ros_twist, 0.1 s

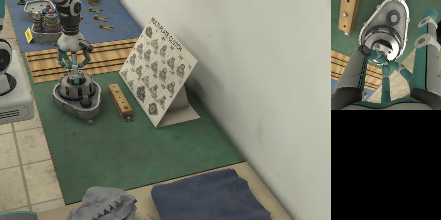R 361 239 963, 1 0 -100, -90 43 -1, 8, tips 0 -12 133, 101 -33 139, 8 10 133, -7 10 132, -94 -31 143. Base. Camera 62 -1268 1859, 34 74 -58, 92 -38 6

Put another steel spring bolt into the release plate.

twist: {linear: {x: -0.021, y: -0.006, z: -0.037}, angular: {x: 0.00, y: -0.02, z: -0.08}}
gripper: {position: 0.000}
thumb: {thumb_x: 0.000, thumb_y: 0.000, thumb_z: 0.000}
index: {index_x: 0.000, index_y: 0.000, index_z: 0.000}
middle: {middle_x: 0.000, middle_y: 0.000, middle_z: 0.000}
ring: {ring_x: 0.000, ring_y: 0.000, ring_z: 0.000}
little: {little_x: 0.000, little_y: 0.000, little_z: 0.000}
cmd_vel: {linear: {x: 0.000, y: 0.000}, angular: {z: 0.00}}
